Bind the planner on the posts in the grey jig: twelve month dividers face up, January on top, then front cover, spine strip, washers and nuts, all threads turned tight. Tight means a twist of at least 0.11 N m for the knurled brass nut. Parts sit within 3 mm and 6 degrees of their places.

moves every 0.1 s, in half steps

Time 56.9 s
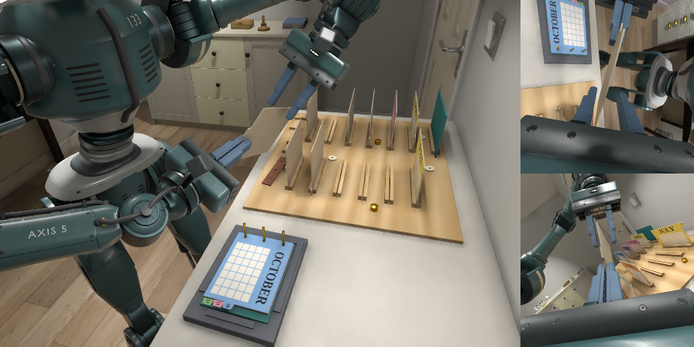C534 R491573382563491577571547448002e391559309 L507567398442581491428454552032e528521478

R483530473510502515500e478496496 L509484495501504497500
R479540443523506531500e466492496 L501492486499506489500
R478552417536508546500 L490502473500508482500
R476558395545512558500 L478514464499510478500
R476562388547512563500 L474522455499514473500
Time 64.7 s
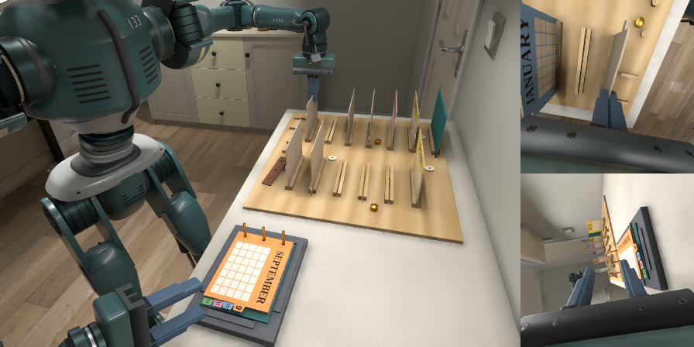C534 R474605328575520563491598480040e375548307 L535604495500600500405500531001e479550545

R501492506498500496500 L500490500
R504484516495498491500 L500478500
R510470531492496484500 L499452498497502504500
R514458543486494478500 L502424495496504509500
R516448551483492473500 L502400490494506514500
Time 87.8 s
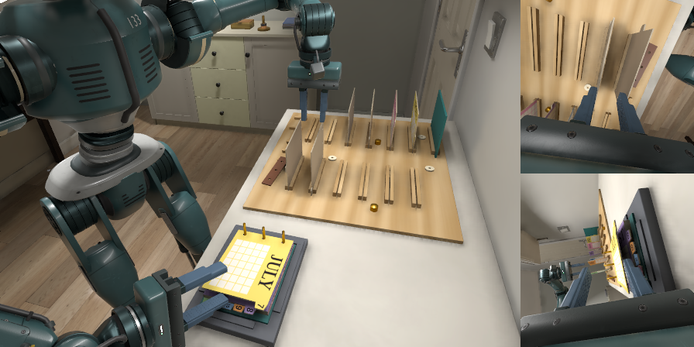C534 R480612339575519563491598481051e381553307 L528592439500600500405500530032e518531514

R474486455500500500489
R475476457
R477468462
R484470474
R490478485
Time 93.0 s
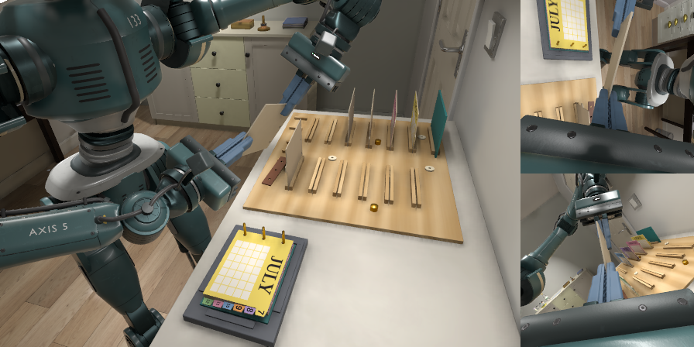C534 R492572382563491577571546447002e392558309 L508569402442581491428454552001e528523481

hold
hold
hold
hold
hold
hold
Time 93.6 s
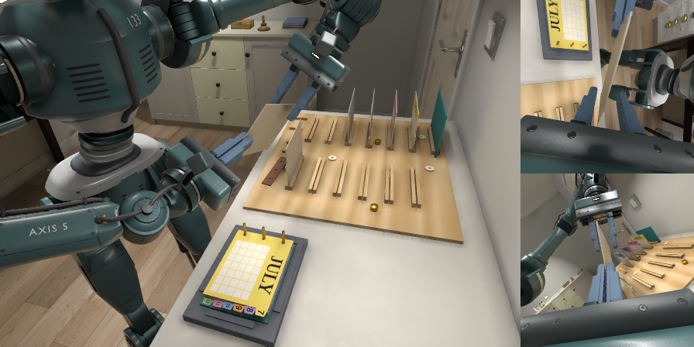C534 R492572382563491577571546447002e392558309 L508569402442581491428454552031e528523481

R497504499 L503496501
R494510497501500502500 L505492502
R487520489506500506500 L508486498499502498500
R483530473510502515500 L508486494500502496500
R481544442523506531500 L500492482500506491500
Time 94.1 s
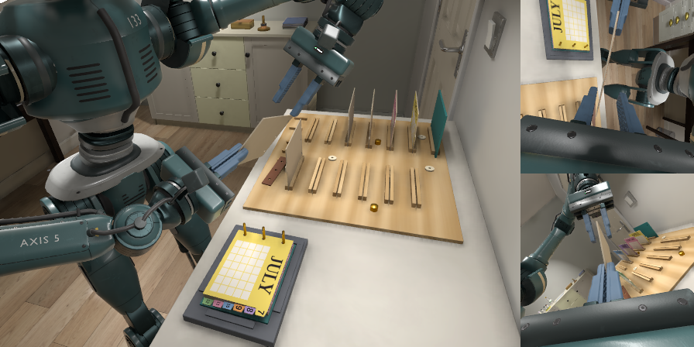C534 R489576378564492576567554449002e389559308 L509567401443582492428455553031e528522480

R477552415536508546500e460482494 L489502472500508484500
R477560394545510558500e460470492 L478514459499512478500
R477562385547512563500e465468494 L471522450498514471500
R478564391545512562500e478474496 L468528445499514469500
R480564404541510555500e487482498 L467532443499516469500
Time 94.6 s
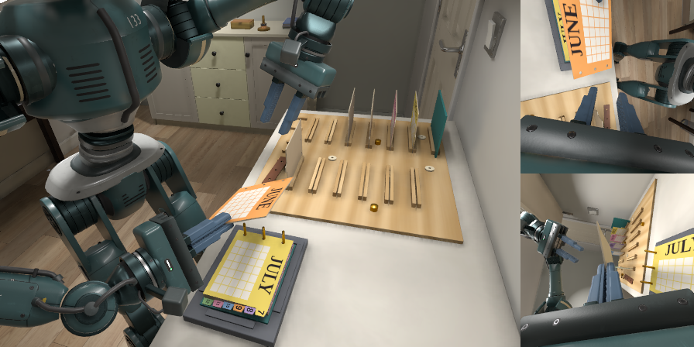C534 R484591354573500568527592472002e379553307 L504571390460592497426470561031e526517467

R485562426533508544500e502494499 L465550439498518467500
R489560445524506532500e507506501 L462566434499518464500
R493550461517504523500e512506501 L460580429498518462500
R494542472513504516500 L460582430498518462500
R498524483507502510500 L469566446498514471500
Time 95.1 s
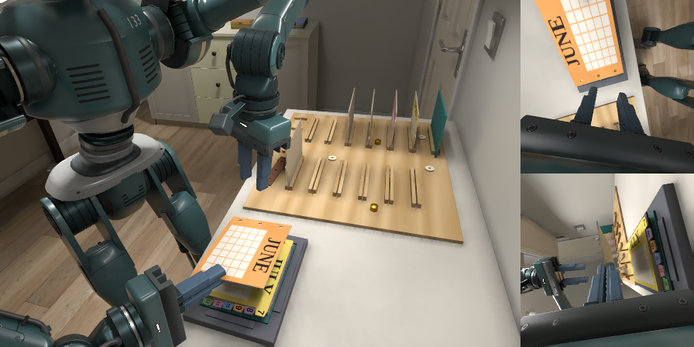C534 R481606339576507564497600492002e381553307 L493590372494600501433495574031e519515443

R499512494503500505500 L481542465497508481500
R500502500 L492522484498504492500
hold
hold
hold
R502502508500502500500
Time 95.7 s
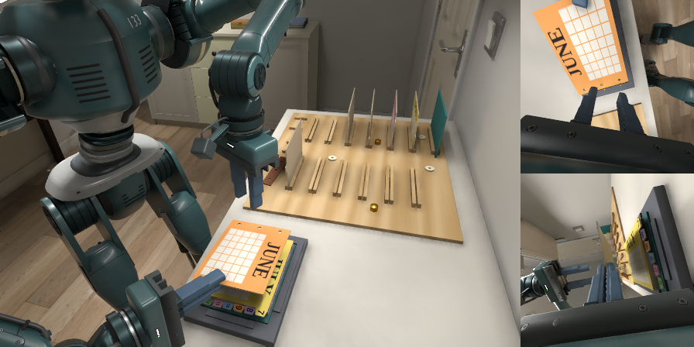C534 R481607339576508565496600493002e382554307 L492594368499600500435500576031e516515436

R504504516498502501500
R504508520
R505512518498502501500
R502514512
R502514508
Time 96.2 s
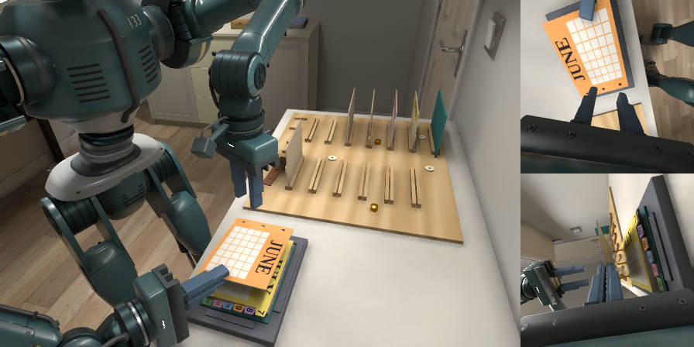C534 R482609343577509563495600492002e382555307 L492594368499600500435500576031e516515436

R502510504
R502506504
R500504500498500501500
R500504500
R499504498496500502500
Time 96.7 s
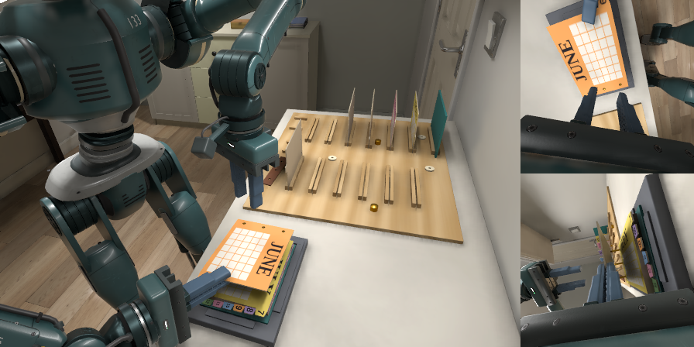C534 R482610343577510563495599491002e383556308 L492594368499600500435500576031e516515436

R500504500494500501500
hold
R500500500498500501500
hold
hold
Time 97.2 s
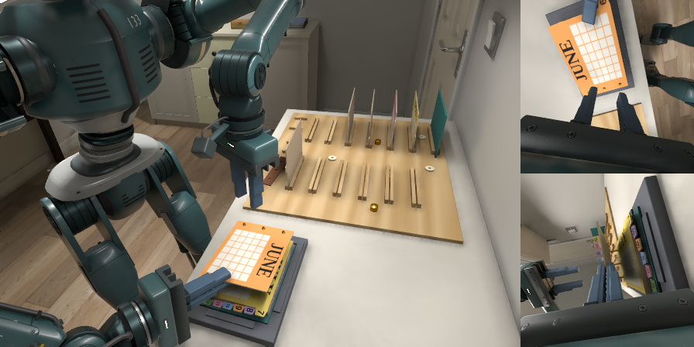C534 R482611343577512563494599488002e382556307 L492594368499600500435500576031e516515436

R501502502498500501500 L509500513499498498500
R501502502495500503540 L524498532499496498500
R502502504490500503540 L544496561500492500500
R502504504490500503540 L560496583501488502500
R499504503492500502532 L570496596500484500500e530484602
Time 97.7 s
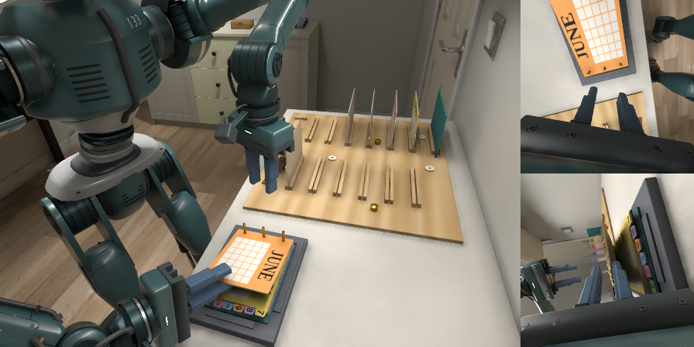C534 R482612344576517562492598483022e382554307 L500593380500600500431500572031e521514448

L573496602502484499500e525490609
R500500500498500501500 L575494605502484499500e519498617
L575496605502484499500
L575496607500484500500
L575496607500484500500
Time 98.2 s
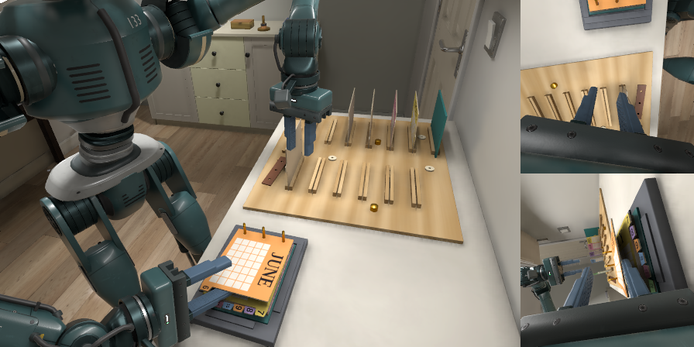C534 R482612344576519562491598481045e382554307 L519592407500600499421500561031e525514479

L575494607502484499500
L575494607502484499500e484544610
L577494606502484499500
L576496604502484499500e473554594
R498500496 L577496606502484499500
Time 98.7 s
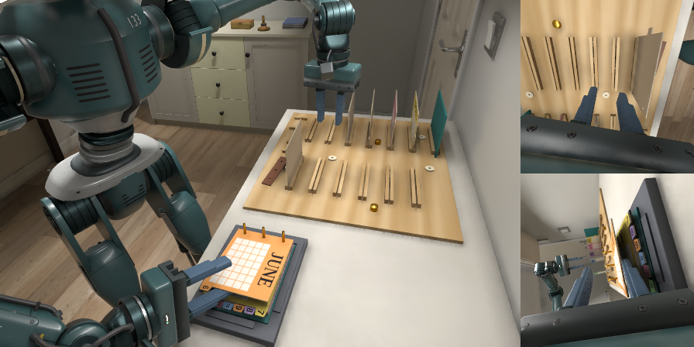C534 R482612344576519562491598481045e382554307 L538590435500600499413500549031e520526508

R495500491 L575498607503484501500
R489500479 L575500607500486500500
R480500467 L575502607500486500500
R473494458e487484498 L575504607502486499500
R473488453500500500495 L575506605502488499500
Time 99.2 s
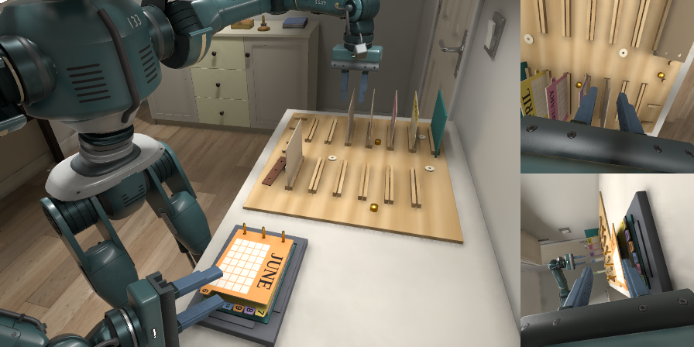C534 R478612337576519562491598481045e380552307 L557591463499600499407500537031e512536523

R476476456 L570506596502490499500
R477468460 L563506589502490499500
R482470471 L547502563502492499500
R488478482 L529500537
R495488491 L513500516501498497500
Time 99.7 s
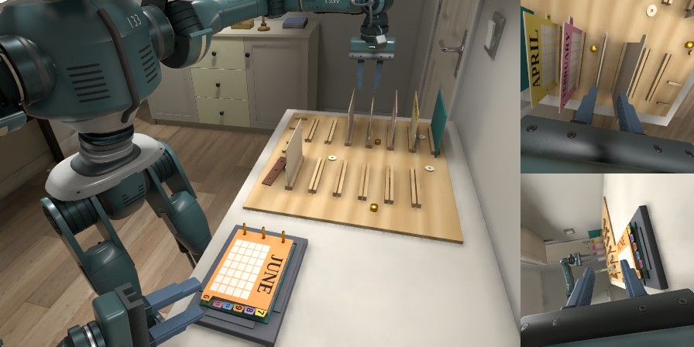C534 R473605328576519562491598481040e374547307 L571592483499600500405499530031e509538526

hold
hold
L501500497500500500500
hold
hold
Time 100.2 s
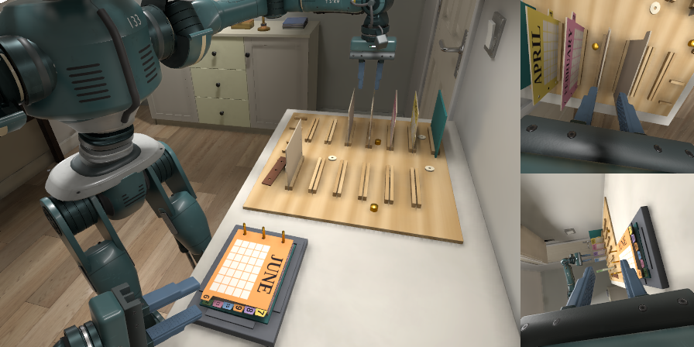C534 R473604328576519562491598481040e374547307 L571592484500600500405500530031e509538526

L504506498
L510512497
L515524494
L517534493
L514542492
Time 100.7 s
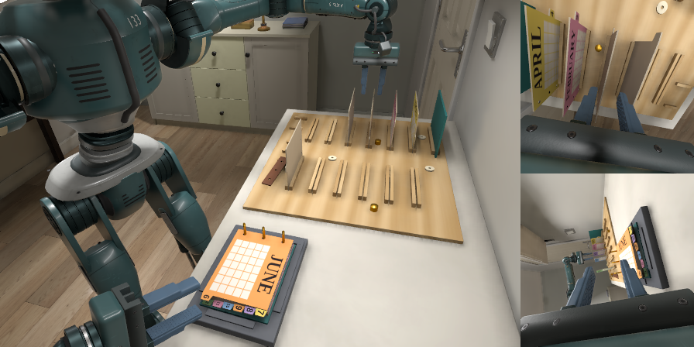C534 R473604328576519562492598481040e374547307 L574597483500600500405500530031e511538524

L511542494
L505530497500502500500
L503518501500502500468
L500508500
hold
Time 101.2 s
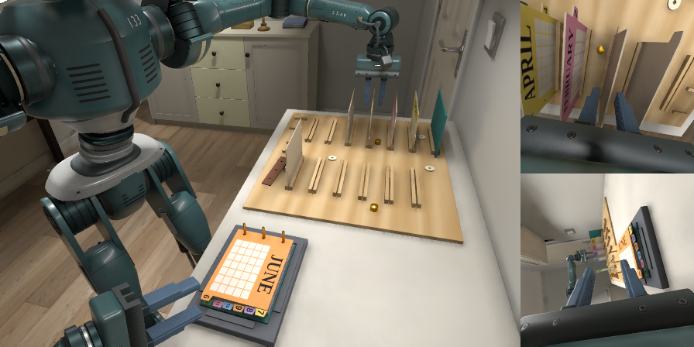C534 R473604328576519562492598481040e374547307 L575604482500600500405500531020e513538522

hold
hold
hold
R501498502 L500498500
R502492508497498495500 L500490500
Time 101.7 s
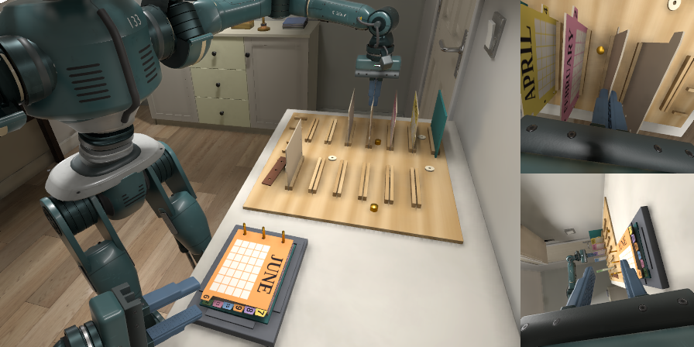C534 R473604328576519562491598481040e374547307 L575604482500600500405500531001e513538522

R505482518494498489500 L497482495
R510466536488496482500 L490472473498500501500
R515452549485494476500 L483468448499500503500
R519444556482492471500 L475470416498502505500
R518442559480490467500 L467476391498502508500
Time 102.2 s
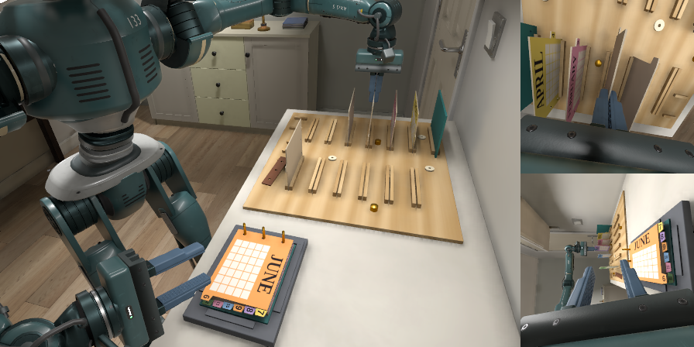C534 R476595338576512564510595471040e372547307 L572597472498600499405498531001e515536519

R519440560480490467500 L456478383497504511500e533474446
R520442562480492467500 L445474384496504514500e528470446
R518448563480492467500 L428464396494506519500e521472455
R517456561480492467500 L413458406493508524500
R519466560481490469500 L406452414492510527500
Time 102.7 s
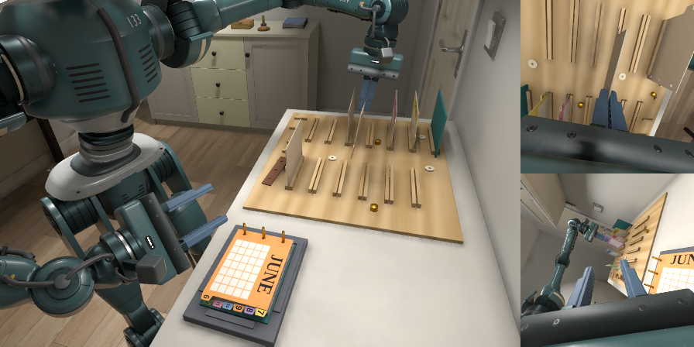C534 R481581354573502569539581456040e374548307 L556589443484599496408486536001e522529507

R519474560481490469500 L402450419493512529500
R517478561482492466500 L400450420492512532500
R517480561482492466500 L398448419493512533500e513480452
R518480559481492469500 L398448421492510532500e513480448
R519482556483492473500 L403448420493510529500e511484449
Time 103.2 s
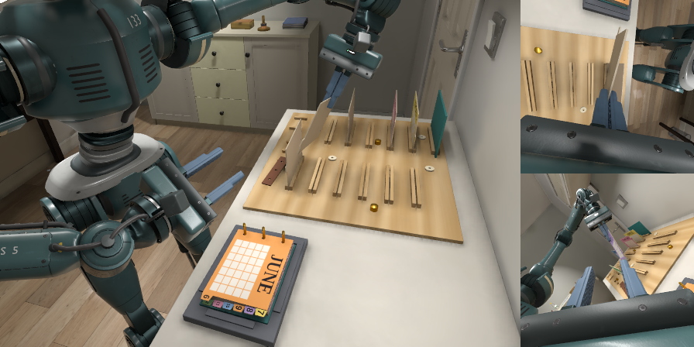C534 R486575370566493575564557449040e382554307 L530576421457590493418465546001e525524495

R518484551487494480500 L407454423492510527500e511488444
R518490542492496486500 L414462424494508523500e508486443
R520492533 L426478429496504518500
R520496525499500498500 L442492438
R517498518 L460500455497500504500
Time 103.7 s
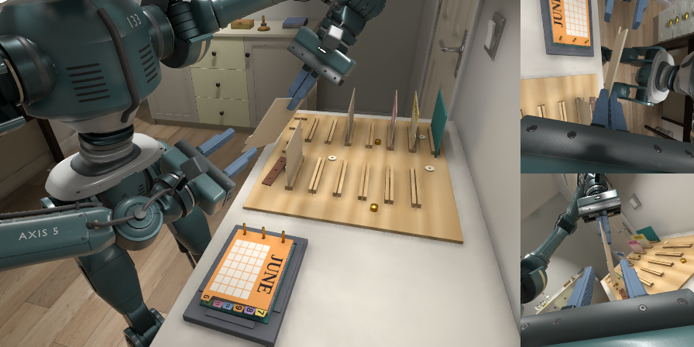C534 R491572381562491578572546448040e390558308 L510568402442581492428454552001e527521481

R509500513 L475500470
L490502485
R501500502
hold
hold
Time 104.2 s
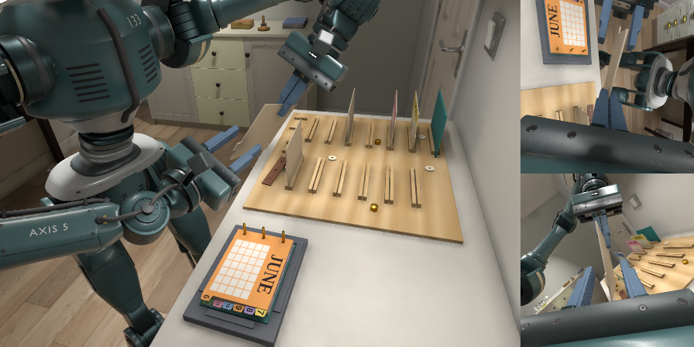C534 R492572382563491578572546448040e392559309 L506568398442581491428454552001e528521478

R500500500500500500460
hold
hold
hold
hold
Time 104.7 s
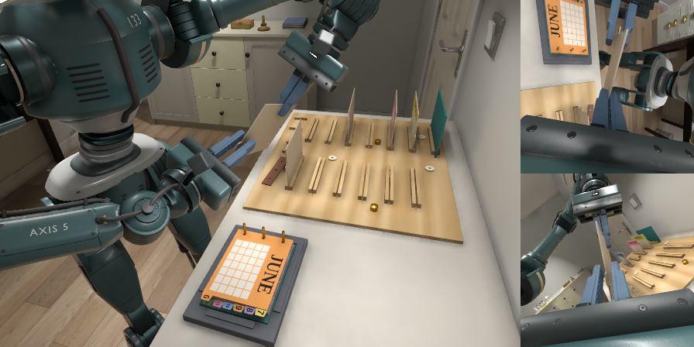C534 R492572382563491578572546447010e392559309 L506568398442581491428454552001e528521478

hold
hold
hold
L500498500500500500531
hold
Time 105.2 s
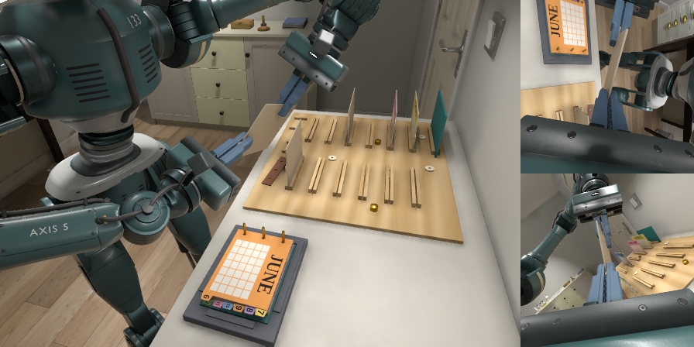C534 R492572382563491578572546448002e392559309 L506568398442581491428454552007e528521478

hold
hold
hold
hold
R497502499
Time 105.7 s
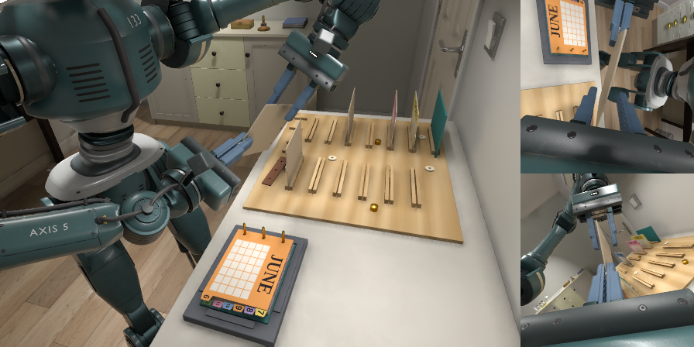C534 R492572382563491578572546447002e392559309 L506568398442581491428454552032e528521478

R496506500 L503496501
R492514493502500504500 L507490501
R486524482507502510500 L511484499501502497500
R480536459517506523500e470492495 L504488491501504493500
R477548428530508539500e460486494 L495498478500508487500
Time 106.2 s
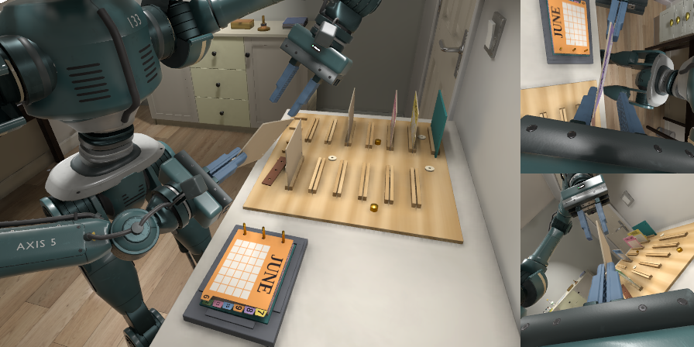C534 R489578376566492575564559450002e388559308 L508565397444583492428456554032e527520477

R477554401540510553500e458476493 L485508467499510480500
R476560388546512561500e460472494 L477516458500512475500
R476562388547512563500 L471524454500514470500
R478564396543512559500 L469530451499516469500
R482562416535510549500 L467542447499516469500
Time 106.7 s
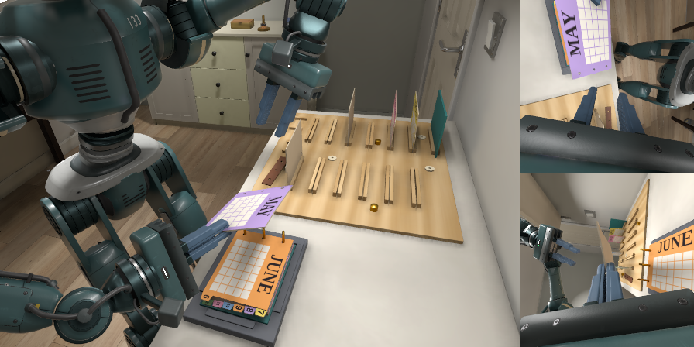C534 R483594349575503566517596477002e378553307 L502571386465594498427474563032e525515464

R486562435527508538500 L466562441498518467500
R491556453522506529500 L463580436498518462500
R493548465516504521500 L463588436498518462500
R495532478509502513500 L466580445498516467500
R499518489504502507500e509498500 L477558460498512476500
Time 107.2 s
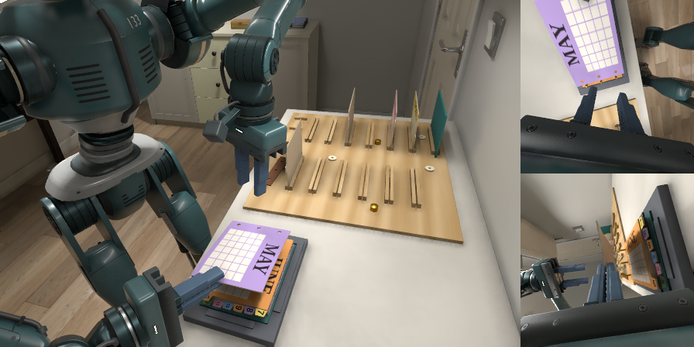C534 R480606339576509564496600492002e380554307 L493591370495600501433496575032e518514441

R501506497 L488534477499508485500
R502500499500500500500 L495514491
R500500500
hold
hold
hold
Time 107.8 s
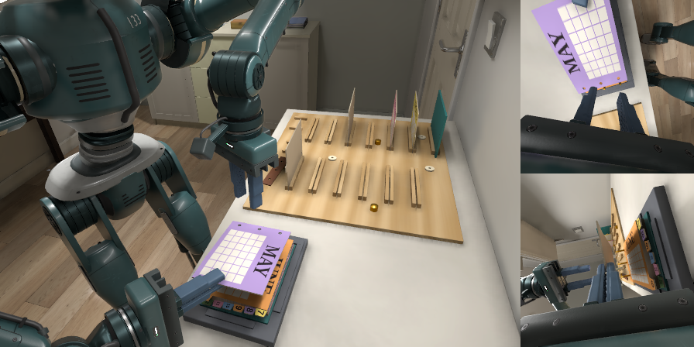C534 R481606338577509564495600492002e381553307 L492594368500600500435500576032e515514435

R502504508
R505508518
R507512521502500499500
R506514520
R504516512
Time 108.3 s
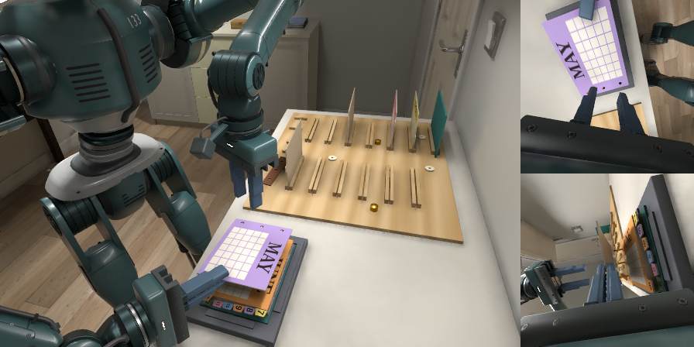C534 R482609343577508564496600493002e382556307 L492594368500600500435500576032e515514435

R504512507
R502510504
R501506502
R500506500
R499504498497500499500
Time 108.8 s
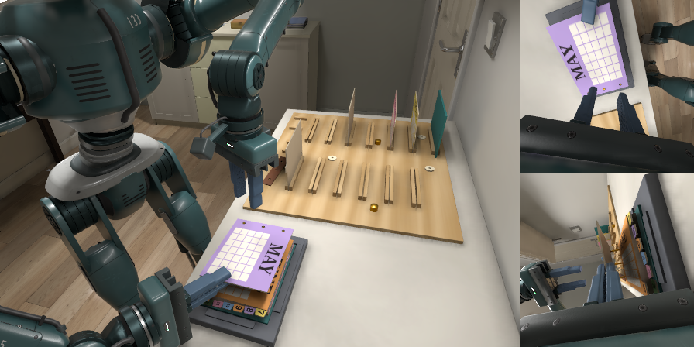C534 R482611343577508564496600492002e383557308 L492594369500600500435500576032e515514435

R500504500496500500500
R500504500495500503500
R499502503496500502500
hold
hold
